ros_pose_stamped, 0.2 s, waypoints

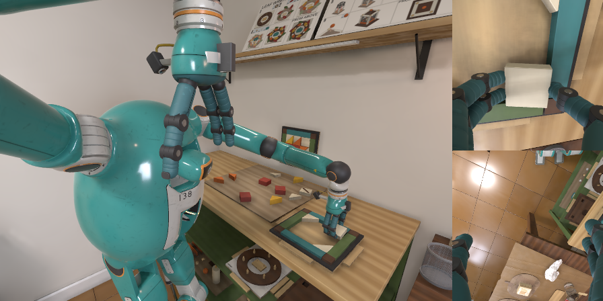R 327 -250 451, 0 0 -100, 0 100 0, 126, tips 0 -75 146, 12 74 147, -12 74 147. L 579 262 43, 12 17 -98, 47 86 21, 47, tips 0 32 145, 12 -32 146, -12 -32 146. Base. Camera 472 -506 534, -38 88 -28, 92 39 0
right_pose: {position: {x: 0.3269, y: -0.2498, z: 0.4510}, orientation: {x: -0.001, y: -1.000, z: -0.001, w: 0.000}}
right_gripper: {position: 0.1261}
right_thumb: {thumb_x: 0.0000, thumb_y: -0.0749, thumb_z: 0.1456}
right_index: {index_x: 0.0115, index_y: 0.0736, index_z: 0.1467}
right_middle: {middle_x: -0.0115, middle_y: 0.0736, middle_z: 0.1467}
left_pose: {position: {x: 0.5789, y: 0.2616, z: 0.0425}, orientation: {x: 0.246, y: 0.964, z: 0.098, w: 0.035}}
left_gripper: {position: 0.0467}
left_thumb: {thumb_x: 0.0000, thumb_y: 0.0321, thumb_z: 0.1451}
left_index: {index_x: 0.0115, index_y: -0.0318, index_z: 0.1464}
left_middle: {middle_x: -0.0115, middle_y: -0.0317, middle_z: 0.1463}
base: {forward: 0.0000, left: 0.0000, turn_left: 0.000}

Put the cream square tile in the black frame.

right_pose: {position: {x: 0.3268, y: -0.2497, z: 0.4511}, orientation: {x: -0.001, y: -1.000, z: -0.001, w: 0.000}}
left_pose: {position: {x: 0.5800, y: 0.2619, z: 0.0383}, orientation: {x: 0.246, y: 0.964, z: 0.099, w: 0.036}}
left_gripper: {position: 0.0322}
left_thumb: {thumb_x: 0.0000, thumb_y: 0.0218, thumb_z: 0.1426}
left_index: {index_x: 0.0115, index_y: -0.0234, index_z: 0.1447}
left_middle: {middle_x: -0.0115, middle_y: -0.0244, middle_z: 0.1448}
base: {forward: 0.0000, left: -0.0001, turn_left: 0.000}
